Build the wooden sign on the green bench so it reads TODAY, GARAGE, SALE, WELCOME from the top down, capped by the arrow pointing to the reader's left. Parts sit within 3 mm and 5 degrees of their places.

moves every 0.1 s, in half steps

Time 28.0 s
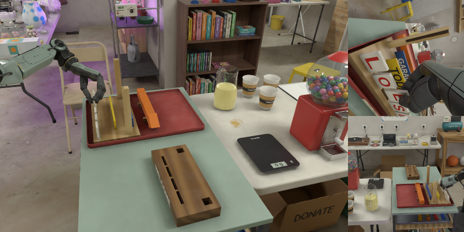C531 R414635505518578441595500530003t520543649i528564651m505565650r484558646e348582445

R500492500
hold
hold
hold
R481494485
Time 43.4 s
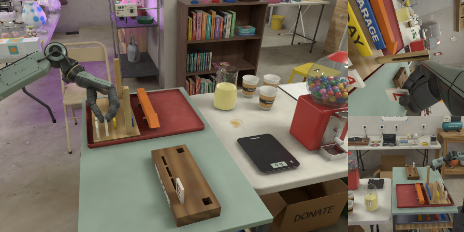C531 R442620444521577440594501534003t520544649i527566650m506565650r484560645e337588411

R580510435
R582510438499498496500
R582510438
R582510436500498498500
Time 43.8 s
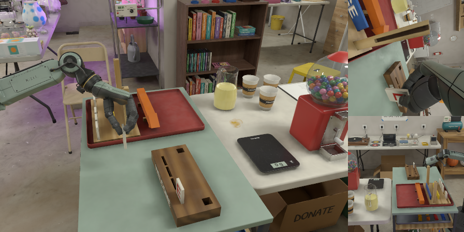C531 R460622430522577440594500535003t520544649i527566650m506565650r484560645e343588414

R582510438
R584510438500498498500
R584510438
R582510438500498498500
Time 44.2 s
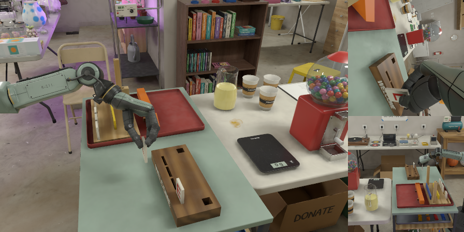C531 R480625414523576440593500536003t520544649i527566650m506565650r484560645e355587415

R582510436i500490496
R582510438502496498500
R581512441
R568518449
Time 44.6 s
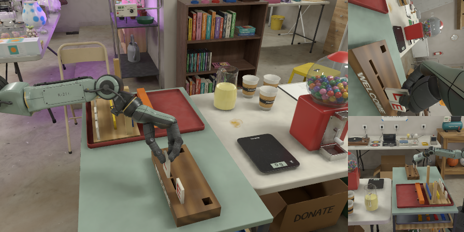C531 R496627402524577440593500537003t520544649i528566650m506566650r484560645e370583414

R541528470
R518530489
R504518499
R500504502
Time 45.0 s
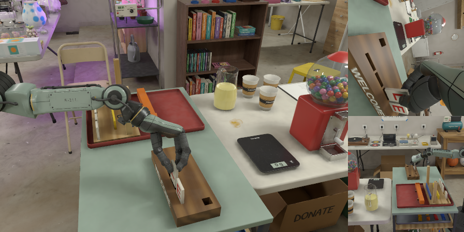C531 R502633397524577440593499537003t520544649i528566650m506566650r484560645e375581413

hold
hold
R500504500498500498500
R500508500497502496500
